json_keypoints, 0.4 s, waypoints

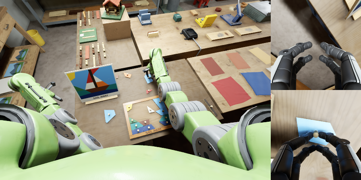R 638 -133 32, 0 0 -100, 85 52 0, 8, tips 18 -12 147, 18 13 147, -18 6 146, -18 -7 146. L 362 554 109, 0 0 -100, -43 -90 0, 17, tips 18 17 146, 18 -16 146, -18 -16 146, -18 16 146. Base. Head 0 62. Camera 99 2 784, 47 0 -88, 0 -100 0
{"right": {"points": [637.8, -133.1, 151.8, 625.6, -140.0, 31.8, 649.6, -125.2, 31.8], "thumb": [18.4, -11.7, 146.9], "index": [18.4, 12.6, 147.1], "middle": [-18.4, 5.6, 145.8], "ring": [-18.4, -6.7, 145.6]}, "left": {"points": [361.3, 554.7, 229.0, 353.7, 537.7, 109.0, 369.7, 571.3, 109.1], "thumb": [18.2, 16.8, 146.2], "index": [18.4, -16.4, 146.2], "middle": [-18.4, -16.1, 146.0], "ring": [-18.4, 16.1, 146.2]}, "base": [0.0, 0.0, 0.000], "head": [0.005, 1.081]}

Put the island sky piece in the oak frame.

{"right": {"points": [609.6, -121.3, 192.0, 601.3, -126.7, 72.0, 617.7, -115.1, 72.0], "thumb": [18.4, -4.7, 144.8], "index": [18.4, 3.0, 143.2], "middle": [-18.4, 0.4, 143.4], "ring": [-18.4, -0.6, 143.2]}, "left": {"points": [361.0, 554.7, 229.1, 353.4, 537.7, 109.1, 369.5, 571.4, 109.1], "thumb": [18.2, 16.6, 146.2], "middle": [-18.4, -15.6, 146.0], "ring": [-18.4, 15.7, 146.2]}, "base": [0.1, 0.2, 0.000], "head": [0.007, 1.079]}
